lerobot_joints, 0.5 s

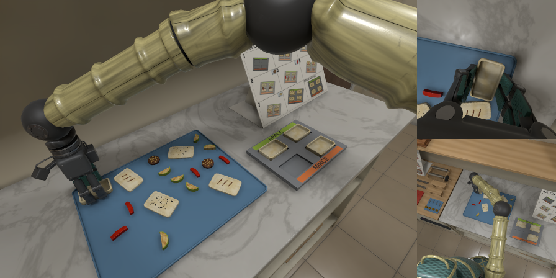R joints 107 -9 53 62 -54 -66 -29, 831 247 28, 0 0 -100, 100 -6 0, 50. Torso joints 615. Base. Camera 333 173 499, 64 -41 -65, -57 -82 -6
{"j1.pos": 107.3, "j2.pos": -8.6, "j3.pos": 53.2, "j4.pos": 62.4, "j5.pos": -53.9, "j6.pos": -66.2, "j7.pos": -28.9, "grip.pos": 45, "t1.pos": 614.9, "forward.pos": 0.0, "left.pos": 0.0, "turn_left.pos": 0.0}

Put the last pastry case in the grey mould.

{"j1.pos": 112.3, "j2.pos": -3.4, "j3.pos": 54.3, "j4.pos": 71.1, "j5.pos": -53.9, "j6.pos": -65.7, "j7.pos": -27.2, "grip.pos": 44, "t1.pos": 615.2, "forward.pos": 0.0, "left.pos": 0.0, "turn_left.pos": 0.0}
